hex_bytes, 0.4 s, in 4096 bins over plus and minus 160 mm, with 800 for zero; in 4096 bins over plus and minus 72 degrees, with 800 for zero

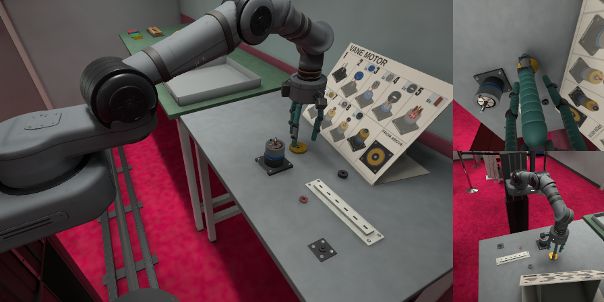R 215 483 707, 0 100 0, 59 0 81, 72. Base. Camera 535, -3 60 80, 100 5 0

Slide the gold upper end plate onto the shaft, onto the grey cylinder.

8128169A180080080070E800800800
